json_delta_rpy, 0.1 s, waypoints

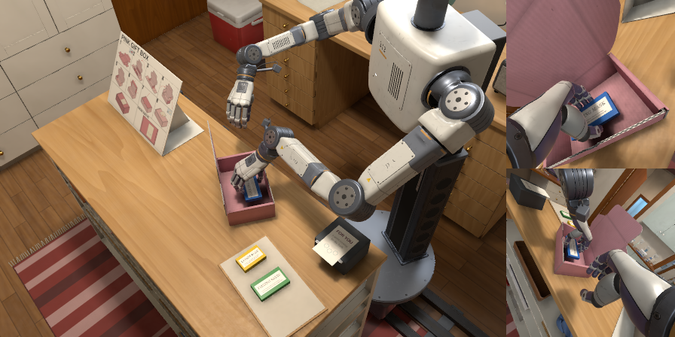R 468 -288 976, 14 21 -97, 54 80 26, 34, tips 15 23 124, 21 71 125, 4 72 125, -12 72 122, -27 74 109. L 523 -101 889, -1 0 -100, -99 13 1, 50, tips 15 -14 124, 21 -79 125, 4 -79 125, -12 -79 122, -28 -75 109. Base. Camera 732 832 2092, -15 -62 -77, -95 32 -7

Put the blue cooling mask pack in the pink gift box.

{"right": {"position": {"x": -0.4, "y": 0.0, "z": 0.0}, "index": {"index_x": -0.1, "index_y": -0.4, "index_z": -0.1}, "middle": {"middle_x": 0.4, "middle_y": -0.4, "middle_z": 0.0}, "ring": {"ring_x": -0.1, "ring_y": -0.1, "ring_z": 0.1}, "little": {"little_x": -0.9, "little_y": -0.1, "little_z": 0.0}}, "left": {"position": {"x": 0.4, "y": -0.4, "z": -15.1}, "rotation": {"roll": -0.2, "pitch": -0.1, "yaw": -1.5}, "grip": 0.37, "thumb": {"thumb_x": -0.2, "thumb_y": -18.0, "thumb_z": -3.0}, "index": {"index_x": -0.6, "index_y": 10.3, "index_z": -1.2}, "middle": {"middle_x": 0.2, "middle_y": 6.2, "middle_z": -1.1}, "ring": {"ring_x": 0.4, "ring_y": 1.3, "ring_z": 0.3}, "little": {"little_x": 0.1, "little_y": 0.1, "little_z": 0.0}}, "base": {"forward": 0.2, "left": 0.1, "turn_left": 0.0}}
